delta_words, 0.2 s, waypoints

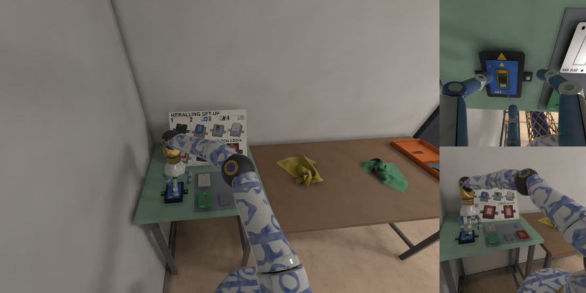R -196 659 530, -2 99 -12, 92 -3 -39, 82, tips 0 -46 147, 48 27 149, -40 23 146. Base. Camera 708, 0 62 78, 100 0 0

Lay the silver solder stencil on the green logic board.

R right 44 up 3 away 24 tipaway 2 tipright 1 close 5t500500500i493497499m500500500 B500500500
